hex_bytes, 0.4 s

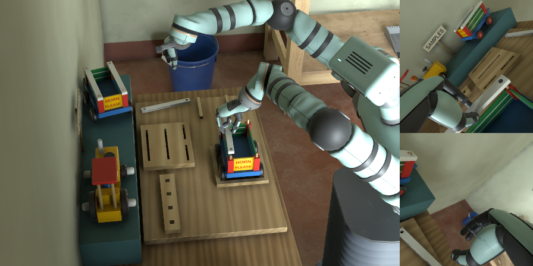R -87 1157 1621, 0 100 0, -32 0 95, 27, tips 13 20 104, 18 59 105, 3 59 105. L 71 1183 1345, 0 100 0, 100 0 8, 5, tips 13 -26 104, 13 -50 105, 6 -38 53. Base. Camera 1339, 0 66 75, 100 0 0

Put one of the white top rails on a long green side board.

8047FD801800800800A868008008008008008008008008008107FE85080B7F97D3FFF800800800800800800800800800800800800
